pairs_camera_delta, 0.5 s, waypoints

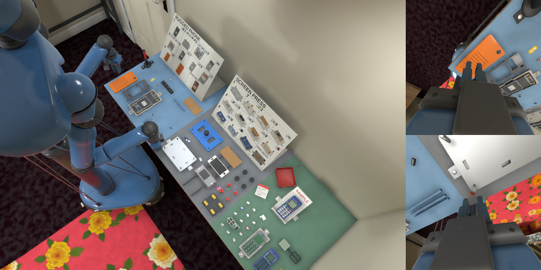R -240 64 1462, 0 40 91, 33 86 -38, 20. L -493 -376 1600, 0 40 92, 96 27 -12, 12. Base. Camera 1407, 0 -40 -92

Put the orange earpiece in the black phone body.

R: position x=+1 y=+12 z=+27 rotation rx=+0.0 ry=+0.0 rz=-0.1 | L: position x=+0 y=+0 z=+0 | base forward=+0 left=+0 turn_left=+0.0
